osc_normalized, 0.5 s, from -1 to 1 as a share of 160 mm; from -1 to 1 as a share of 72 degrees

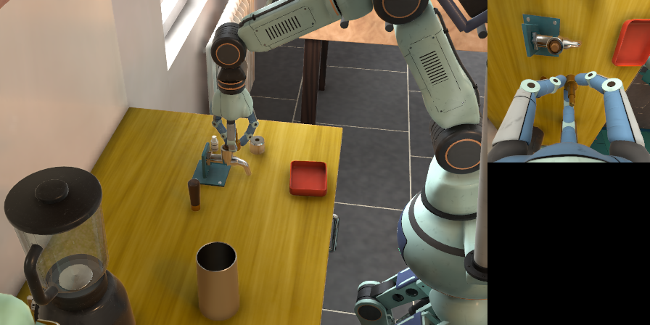R 462 59 1041, -1 0 -100, -93 37 1, 14, tips 0 -12 145, 17 10 144, -12 7 145. Base. Camera 170 1170 1906, 18 -76 -63, -97 -22 -1

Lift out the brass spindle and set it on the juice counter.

[-0.235, 0.317, -0.496, -0.002, 0.000, 0.070, 0.99, 0.000, 0.006, 0.000, -0.007, -0.003, -0.003, 0.007, -0.004, -0.004, 0.000, 0.000, 0.000]
